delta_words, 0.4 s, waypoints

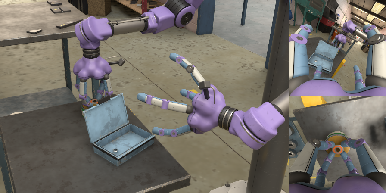R -184 626 1192, 0 100 0, -46 0 -89, 35, tips 0 -28 178, 28 0 178, 0 27 178, -26 0 178. L 64 458 909, -78 -2 62, 21 -95 23, 195, tips 0 110 179, 110 0 179, 0 -110 178, -110 0 179. Camera 683, 0 45 89, 100 -1 0

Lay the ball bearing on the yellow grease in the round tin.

R down 2 open 4t500497500i503500500m500503500r497500500 Lt500500500m500500500
